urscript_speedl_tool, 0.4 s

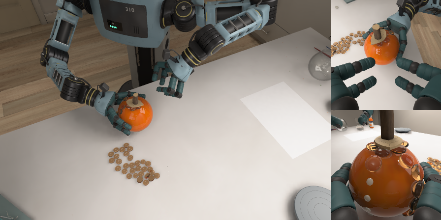R -102 667 507, 93 25 -27, -27 0 -96, 112, tips 18 -67 130, 19 67 130, -19 66 130, -19 -66 131. L -25 588 545, -70 68 -24, -33 0 95, 31, tips 18 23 109, 19 -24 109, -19 -23 109, -19 24 109. Camera 719, 0 79 62, 100 0 0

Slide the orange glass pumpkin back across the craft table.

speedl(in_tool([0.000, 0.000, 0.002, 0.00, 0.00, 0.00]), a=5) # right
rq_move(18) # right
set_thumb([0.000, 0.000, 0.000]) # right
set_index([0.000, 0.000, 0.000]) # right
set_middle([-0.003, -0.004, 0.000]) # right
set_ring([0.000, 0.000, 0.000]) # right
speedl(in_tool([-0.021, -0.021, 0.001, -0.04, 0.62, 0.02]), a=5) # left
rq_move(186) # left
set_thumb([0.000, 0.000, 0.000]) # left
set_index([0.000, 0.000, 0.000]) # left
set_middle([0.000, 0.000, 0.000]) # left
set_ring([0.000, 0.000, 0.000]) # left
